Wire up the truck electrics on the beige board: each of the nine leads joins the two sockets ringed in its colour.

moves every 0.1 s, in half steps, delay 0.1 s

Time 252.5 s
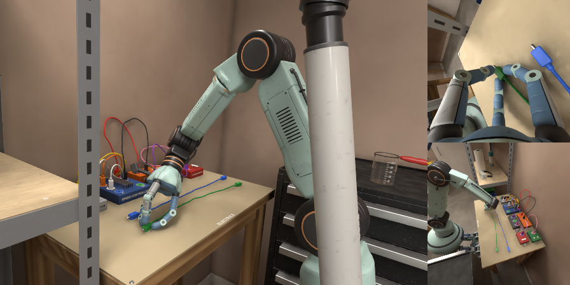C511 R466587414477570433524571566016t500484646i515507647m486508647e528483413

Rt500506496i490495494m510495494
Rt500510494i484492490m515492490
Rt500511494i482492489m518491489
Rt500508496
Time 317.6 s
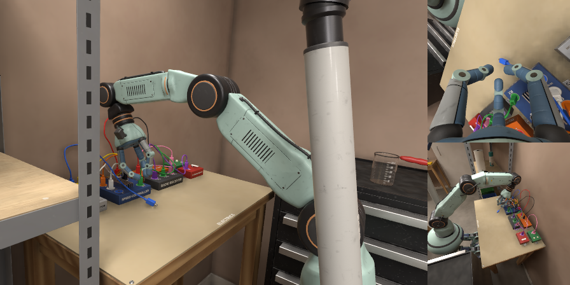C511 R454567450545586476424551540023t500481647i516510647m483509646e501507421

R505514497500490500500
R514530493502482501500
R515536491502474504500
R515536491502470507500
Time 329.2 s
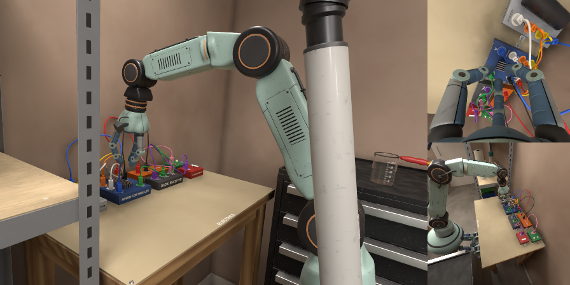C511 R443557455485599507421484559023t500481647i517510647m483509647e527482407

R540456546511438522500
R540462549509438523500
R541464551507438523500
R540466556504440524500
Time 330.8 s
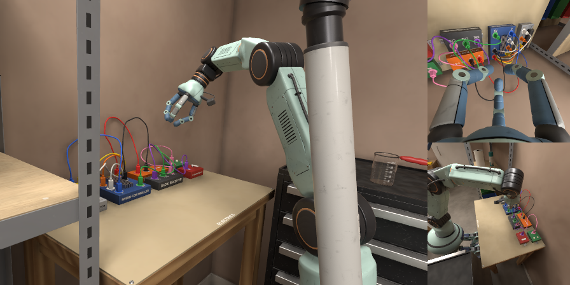C511 R468531488449582474427443462023t500481647i517510647m483510647e536485426

hold
hold
hold
hold
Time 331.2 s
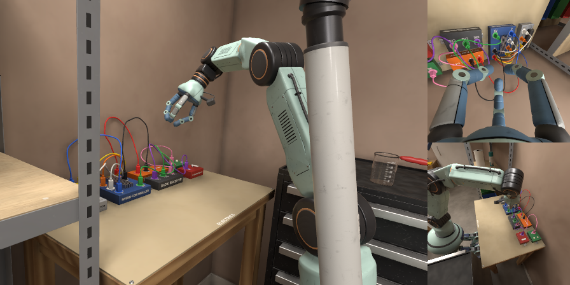C511 R468531488449582474427443462023t500481647i517510647m483510647e536485426

hold
hold
hold
hold
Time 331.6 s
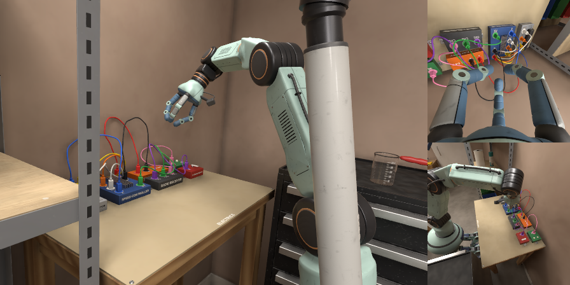C511 R468531488449582474427443462023t500481647i517510647m483510647e536485426

done
